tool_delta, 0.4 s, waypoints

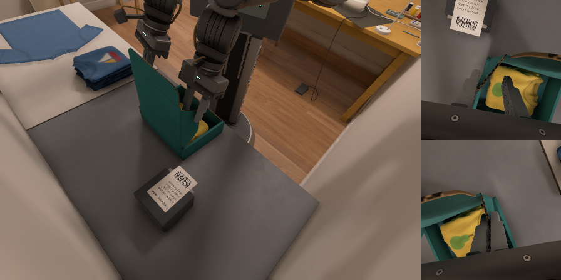R -150 417 525, -29 94 -19, -55 0 83, 3. L -5 418 374, -22 94 -25, -74 1 67, 35. Base. Camera 625, 8 82 57, 99 -10 0

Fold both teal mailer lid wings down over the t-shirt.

R500502500502500492502 L500500500500500500509 B500500500
